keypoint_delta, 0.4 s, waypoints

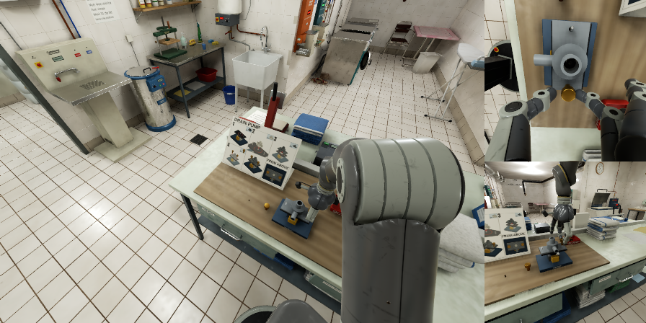R 302 729 399, 0 100 2, 52 -2 85, 33, tips 0 -28 176, 30 111 167, 0 28 179, -30 115 165. Camera 873, 0 72 69, 100 0 0

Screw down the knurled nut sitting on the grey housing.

R522499505503499499498501491t500501500i500511491m500496499r500506496
